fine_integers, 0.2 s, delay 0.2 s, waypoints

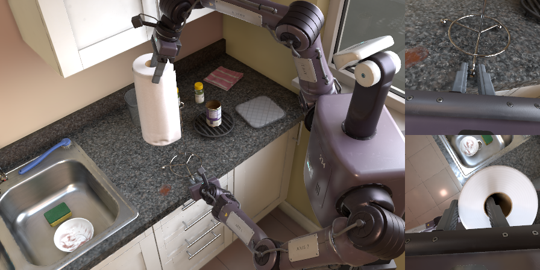R 549 -293 561, 38 6 -92, 18 -98 0, 45. L 461 -331 18, 36 -79 -50, -91 -42 0, 16. Camera 445 674 1235, -2 -72 -69, -100 7 -4
54880,-29269,56144,-30395,-2764,-6024,4525,46140,-33054,1801,19690,-12575,11297,1551

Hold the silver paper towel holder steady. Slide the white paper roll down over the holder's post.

52425,-30898,63083,-30851,848,-6207,4316,46125,-33107,1860,19583,-12548,11265,1309
